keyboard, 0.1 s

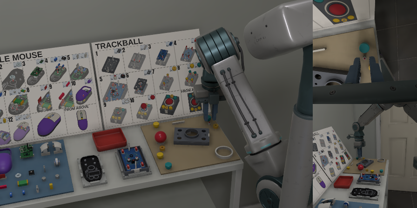R 165 997 1477, 0 100 0, 99 0 17, 18. Camera 1857, -1 54 84, 100 2 0

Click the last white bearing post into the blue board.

> f7
